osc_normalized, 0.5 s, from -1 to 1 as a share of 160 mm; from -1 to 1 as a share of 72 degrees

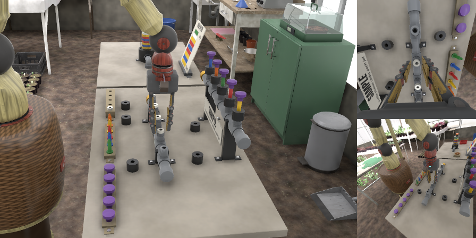R 524 6 113, -1 1 -100, -100 -10 1, 34. Camera 505 -1079 697, 6 89 -46, 100 -5 4

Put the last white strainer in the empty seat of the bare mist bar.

[-0.166, 0.237, 0.170, 0.000, 0.000, 0.000, 0.48]
